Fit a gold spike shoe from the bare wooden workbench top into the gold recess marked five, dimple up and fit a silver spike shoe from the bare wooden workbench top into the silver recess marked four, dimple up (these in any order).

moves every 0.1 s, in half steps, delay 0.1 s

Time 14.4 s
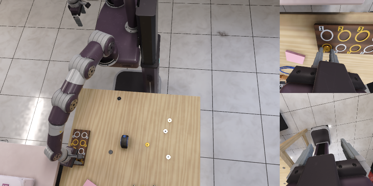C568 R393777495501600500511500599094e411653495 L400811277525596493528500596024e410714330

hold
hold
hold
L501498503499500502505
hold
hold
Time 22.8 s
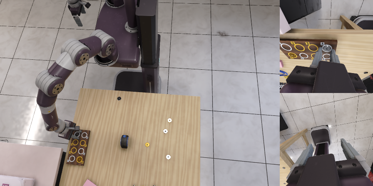C568 R393777495501600500511500599094e411653495 L392811312525597493529499596029e400695344

L504466502498500499540
L504452502500500500540
L502434501500500500535
L502418501
L501420503
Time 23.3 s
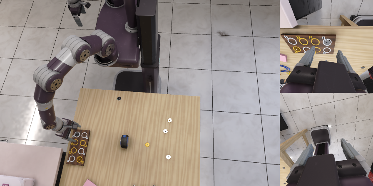C568 R393777495501600500511500599094e411653495 L392798312525597492529500596094e402683347

L501434503
L502456501
L502480501
hold
L502498501
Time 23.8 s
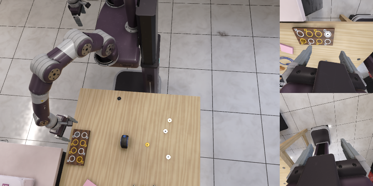C568 R393777495501600500511500599094e411653495 L392786312525597492529500596094e404676350

hold
hold
hold
hold
hold
